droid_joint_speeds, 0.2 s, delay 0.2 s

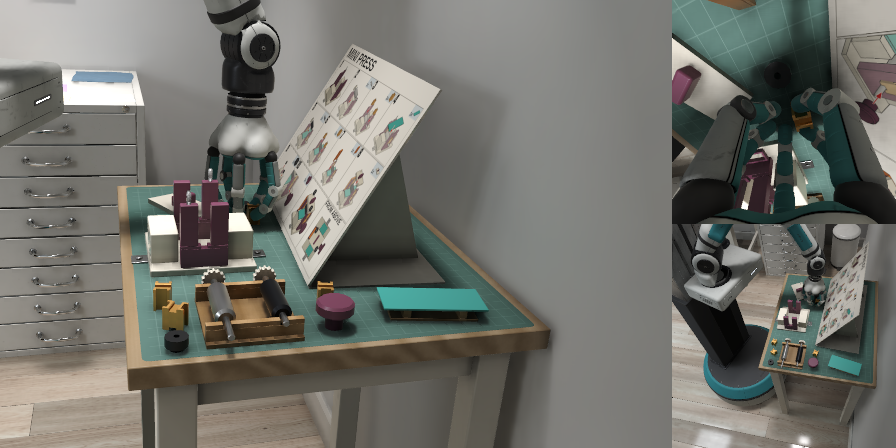R joints -33 32 120 -3 30 90, 427 231 25, -2 -5 -100, 59 -81 3, 24, tips 0 -19 147, 26 -9 146, 15 22 146, -7 12 149, -18 -4 147. Torso joints 654. Base. Camera 584 -826 411, -1 94 -35, 100 3 7

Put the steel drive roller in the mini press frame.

[0.00, 0.00, 0.00, 0.00, 0.00, 0.00, 0.65, 0.000, 0.006, 0.002, -0.008, 0.001, -0.003, -0.006, -0.005, -0.003, 0.001, -0.008, -0.004, 0.000, 0.000, 0.000, 0.000, 0.000, 0.000, 0.00]
